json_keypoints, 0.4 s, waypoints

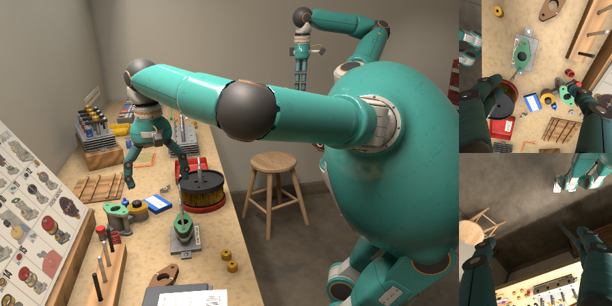R 247 -401 1082, 0 0 -100, 0 100 0, 126, tips 0 -75 146, 12 74 147, -12 74 147. L 512 323 1016, 2 -3 -100, 82 58 0, 105, tips 0 62 146, 12 -61 147, -12 -61 147. Base. Camera 125 1020 1374, 27 -89 -37, -96 -26 -6
{"right": {"points": [247.1, -400.6, 1201.9, 247.2, -474.1, 1082.1, 247.3, -328.0, 1081.6], "thumb": [0.0, -74.9, 145.6], "index": [11.5, 73.6, 146.7], "middle": [-11.5, 73.6, 146.7]}, "left": {"points": [509.8, 326.5, 1136.0, 562.8, 359.4, 1015.8, 460.5, 286.8, 1016.3], "thumb": [0.0, 61.6, 145.7], "index": [11.5, -60.9, 147.0], "middle": [-11.5, -60.9, 147.0]}, "base": [0.0, 0.0, 0.000]}

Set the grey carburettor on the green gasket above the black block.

{"right": {"points": [247.5, -400.7, 1201.6, 247.4, -474.1, 1081.8, 247.6, -328.0, 1081.4]}, "left": {"points": [619.6, 318.1, 1128.1, 643.3, 360.0, 1007.6, 595.9, 273.3, 1008.6], "thumb": [0.0, 51.5, 145.3], "index": [11.5, -42.1, 146.5], "middle": [-11.5, -42.1, 146.4]}, "base": [0.1, 0.0, 0.000]}
